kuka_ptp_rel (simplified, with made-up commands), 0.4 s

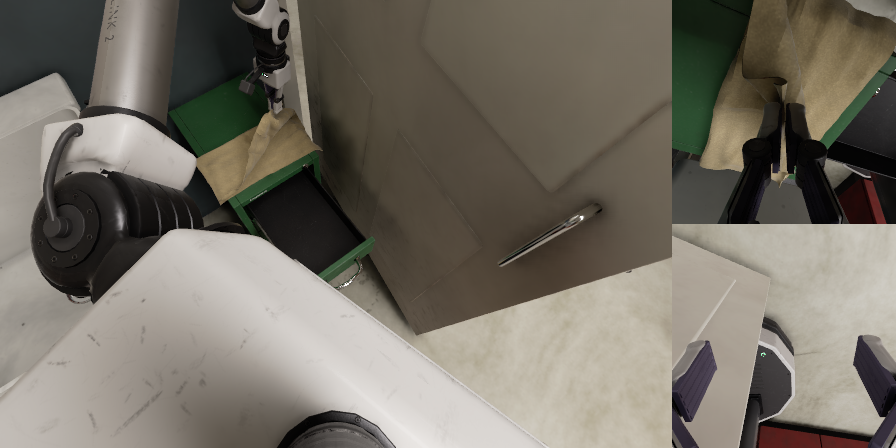R joints 114 0 94 0 -19 0, 563 -248 763, 0 0 -100, 0 -100 0, 96. L joints 111 37 82 -33 -35 -4, 499 528 739, -13 3 -99, 4 -100 -4, 2. Torso joints 634. Camera 102 36 1421, 30 23 -93, 60 -80 0

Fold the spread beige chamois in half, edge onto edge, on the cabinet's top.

R: PTP_REL {A1 0.06, A2 -0.04, A3 0.10, A4 -0.03, A5 0.06, A6 0.08}
L: PTP_REL {A1 -5.35, A2 -7.24, A3 2.54, A4 5.98, A5 10.74, A6 -11.67}
L: GRIP(0.0)
